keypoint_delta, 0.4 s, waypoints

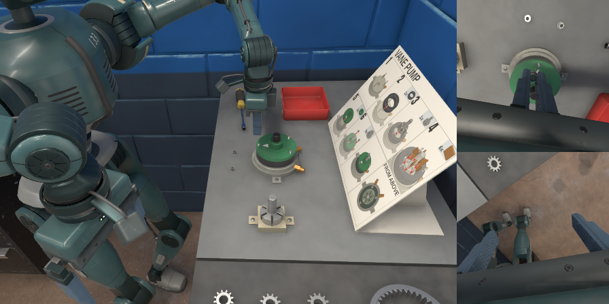R -180 391 235, 0 100 0, -37 0 -93, 110. L 48 504 667, 0 100 -1, 14 1 99, 9. Base. Camera 636, -4 66 75, 100 6 0

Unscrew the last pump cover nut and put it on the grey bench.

R500500500 L454524513512500481486501518 B500500500
